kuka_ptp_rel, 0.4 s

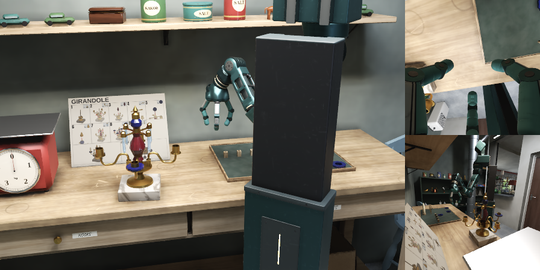R joints -68 30 109 16 -101 168, 220 441 215, -5 0 -100, 0 -100 0, 71, tips 0 -44 153, 38 22 153, -38 22 152. Torso joints 775. Base. Camera -1200 -399 761, 79 51 -34, 53 -85 -1

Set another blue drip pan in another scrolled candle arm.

PTP_REL {A1 13.24, A2 -7.24, A3 3.75, A4 -1.95, A5 3.34, A6 -0.97}
GRIP(71.2)
